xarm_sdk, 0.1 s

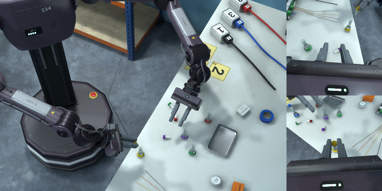R 632 190 112, 14 81 -57, 98 -17 0, 14. L 598 378 100, 48 -66 -57, -81 -59 0, 31. Camera 1343 -44 1527, -52 20 -83, 37 93 -1
right.set_servo_cartesian([632.3, 189.5, 111.8, -179.9, -54.9, 79.9])
right.set_gripper_position(107)
left.set_servo_cartesian([598.1, 378.0, 99.9, -179.7, -55.0, -54.1])
left.set_gripper_position(238)

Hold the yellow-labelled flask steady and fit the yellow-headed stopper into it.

right.set_servo_cartesian([632.5, 189.4, 111.7, -179.9, -54.9, 79.9])
right.set_gripper_position(3)
left.set_servo_cartesian([608.3, 332.2, 97.6, -179.9, -55.0, -61.9])
